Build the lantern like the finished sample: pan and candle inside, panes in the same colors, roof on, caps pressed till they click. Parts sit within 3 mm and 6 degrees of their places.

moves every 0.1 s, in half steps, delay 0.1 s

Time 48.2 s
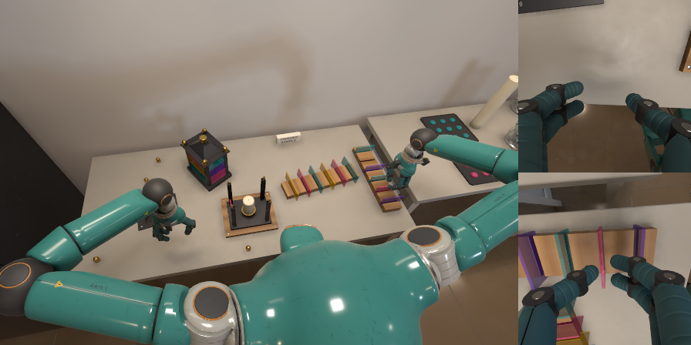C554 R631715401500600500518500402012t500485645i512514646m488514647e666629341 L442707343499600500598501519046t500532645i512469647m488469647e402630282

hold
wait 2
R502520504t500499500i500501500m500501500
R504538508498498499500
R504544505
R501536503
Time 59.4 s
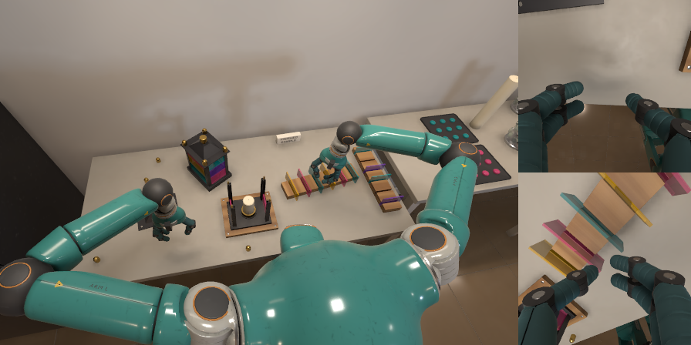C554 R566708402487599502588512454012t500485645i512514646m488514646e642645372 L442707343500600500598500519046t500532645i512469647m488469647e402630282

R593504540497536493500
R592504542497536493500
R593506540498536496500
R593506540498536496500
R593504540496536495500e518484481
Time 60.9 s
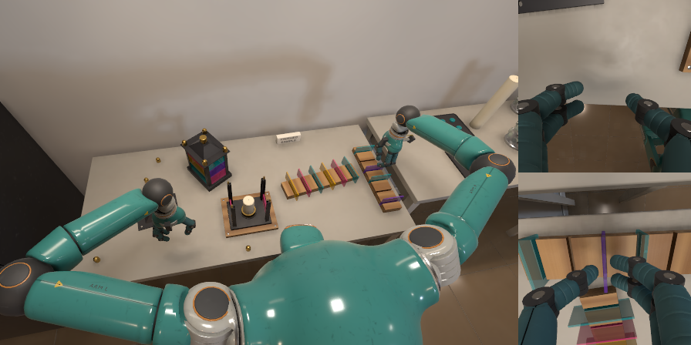C554 R627716428500600500519500402012t500485645i512514646m488514646e655642360 L442707343500600500598500519046t500532645i512469647m488469647e402630282

hold
R500518500498502499500t500499500i500501500m500502500
R500534500
R500542500
R498534499i500501500
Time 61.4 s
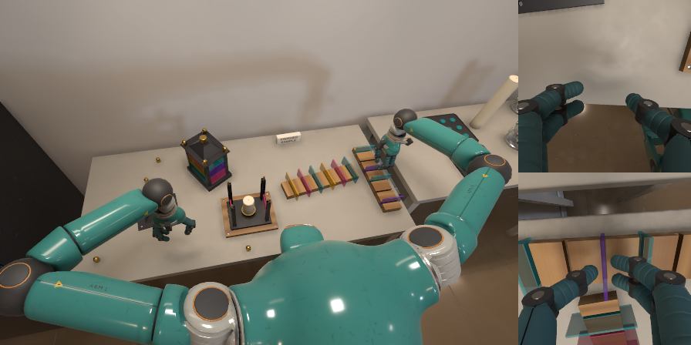C554 R628721428500600499518499402014t500484645i512515646m488515646e654644361 L442707343499600500598500519046t500532645i512469647m488469647e402630282

R499520497
R500506500
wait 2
Rt500504500i500496500m500497500
Rt500505500m500496500
R500498500503500499500t500505500i500496500m500496500
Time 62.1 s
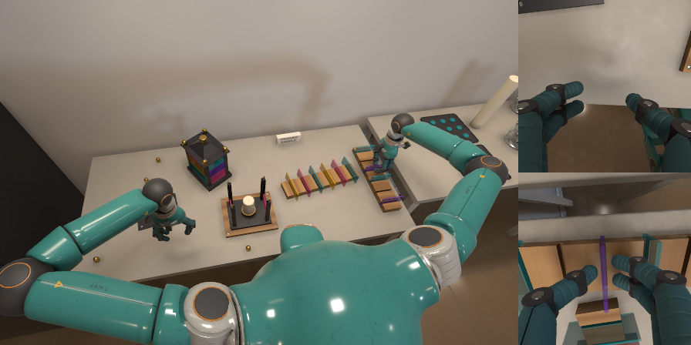C554 R627724428500600499519499402014t500484645i512515646m488515646e654646361 L442707343499600500598500519046t500532645i512469647m488469647e402630282

Rt500505500i500495500m500496500
Rt500505500m500496500
R500496500t500505500i500495500m500496500
R500478500t500500499i500501500m500495500
R497458498500496500500t500506497i500495498m500496498
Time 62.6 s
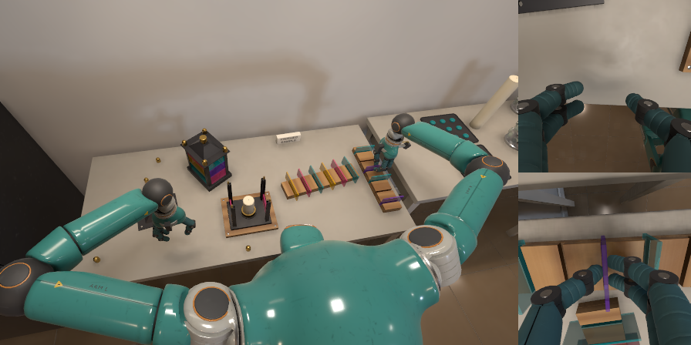C554 R627724428500600501519500402002t500491646i512510647m488510647e654646361 L442707343499600500598500519046t500532645i512469647m488469647e402630282

R478446490500484500500t500518490i500486493m500488494
R453448481501472498500t500527484i500478489m500481490
R428456471501466498500t500528482i500477488m500479489
R410466462501464498500t500527483
R402472459503462499500
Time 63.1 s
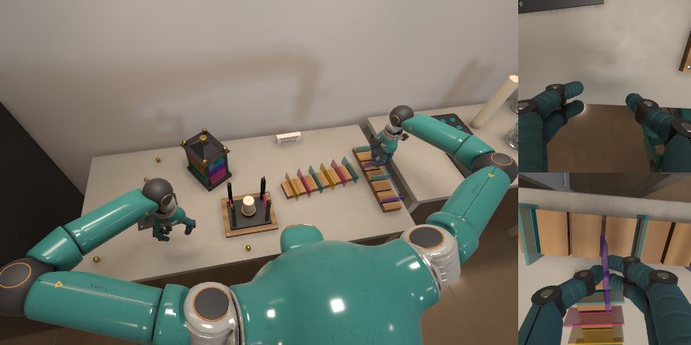C554 R618712424501600502535501407000t500493644i512509646m488509646e655641360 L442707343499600500598501519046t500532645i512469647m488469647e402630282

R402472459503462499500e483490518
R402472459501462498500e476492525
R401474458501464498500e468498529
R401470458501464498500
R402470459501462498500
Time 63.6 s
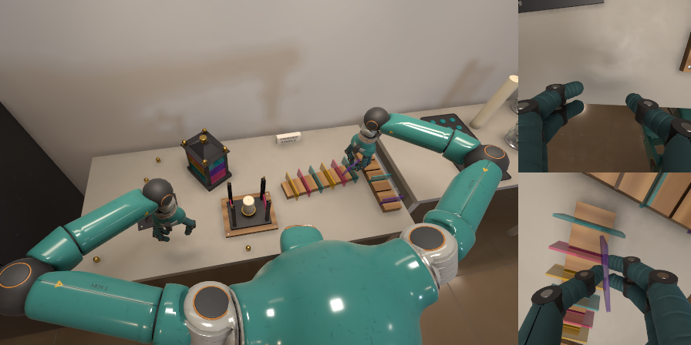C554 R592704414502600505565502424000t500493644i512509646m488509646e650639365 L442707343499600500598501519046t500532645i512469647m488469647e402630282

R402476459500462500500
R404474460502464501500
R403472457503464499500
R402472459501462498500
R402472459501462498500
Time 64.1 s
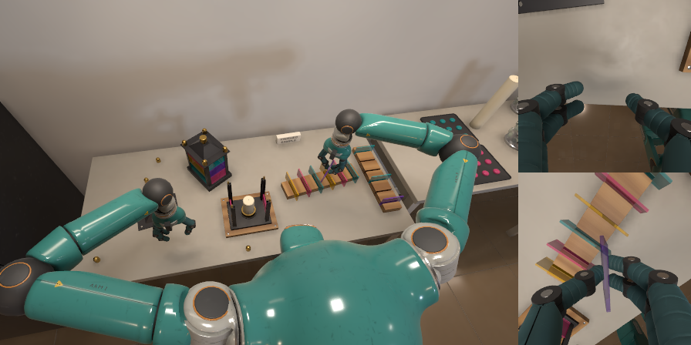C554 R565697403501600507587503451000t500493644i512509646m488509646e636640375 L442707343499600500598501519046t500532645i512469647m488469647e402630282

R402472459503464499500e420488533
R402472459503464499500
R402472459501464498500
R402472459501464498500
R404472460502462501500
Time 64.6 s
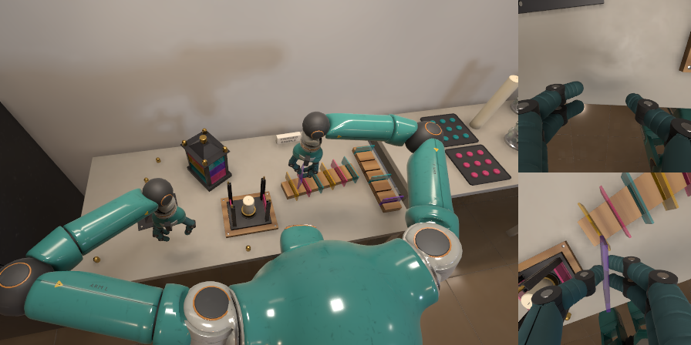C554 R539689392500600509599501484000t500493644i512509646m488509646e613637384 L442707343499600500598501519046t500532645i512469647m488469647e402630282

R408474461502464501500t500526484i500477488m500478488
R412476463503466499500
R431480471503474499500
R453486481502482501500
R478494490500490500500
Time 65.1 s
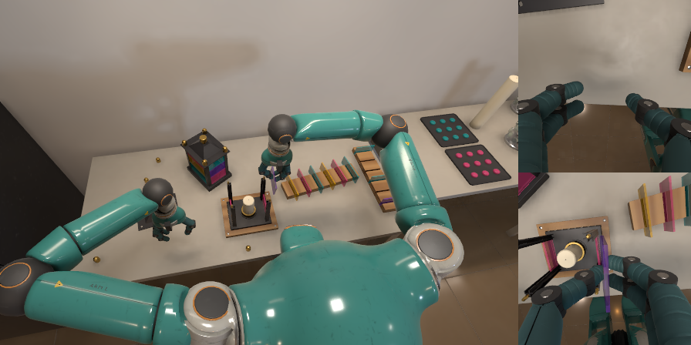C554 R515682382498599511599500515000t500493644i512509646m488509646e590634386 L442707343499600500598501519046t500532645i512469647m488469647e402630282

hold
R500500500
hold
hold
R498506499502500494500
R498512499502502489500
